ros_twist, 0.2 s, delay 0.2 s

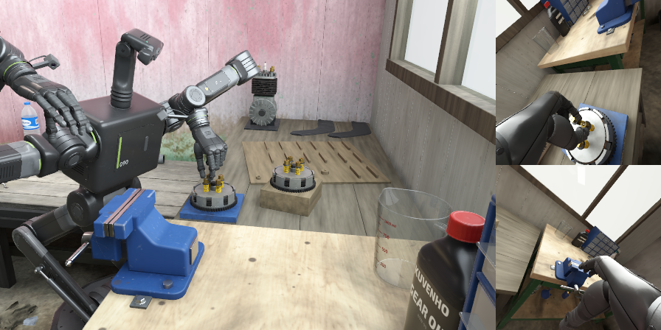R 330 -378 303, 34 0 -94, 94 1 34, 96, tips 15 -12 123, 21 106 124, 4 106 125, -13 107 122, -28 104 102. L 428 -22 111, 0 0 -100, -94 35 0, 8, tips 19 -31 124, 15 -63 125, 7 -44 65, -10 -42 58, -21 -41 52. Base. Camera 1056 -906 541, -46 82 -34, 87 50 2

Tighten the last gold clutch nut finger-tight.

right_twist: {linear: {x: -0.001, y: -0.002, z: 0.000}, angular: {x: 0.00, y: 0.00, z: 0.00}}
right_gripper: {position: 0.096}
right_thumb: {thumb_x: 0.000, thumb_y: 0.000, thumb_z: 0.000}
right_index: {index_x: 0.000, index_y: 0.000, index_z: 0.000}
right_middle: {middle_x: 0.000, middle_y: 0.000, middle_z: 0.000}
right_ring: {ring_x: 0.000, ring_y: 0.000, ring_z: 0.000}
right_little: {little_x: 0.000, little_y: 0.000, little_z: 0.000}
left_twist: {linear: {x: 0.038, y: 0.086, z: 0.003}, angular: {x: -0.01, y: 0.00, z: 1.56}}
left_gripper: {position: 0.008}
left_thumb: {thumb_x: 0.000, thumb_y: 0.000, thumb_z: 0.000}
left_index: {index_x: 0.000, index_y: 0.000, index_z: 0.000}
left_middle: {middle_x: 0.000, middle_y: 0.000, middle_z: 0.000}
left_ring: {ring_x: 0.000, ring_y: 0.000, ring_z: 0.000}
left_little: {little_x: 0.000, little_y: 0.000, little_z: 0.000}
cmd_vel: {linear: {x: 0.000, y: 0.000}, angular: {z: 0.00}}
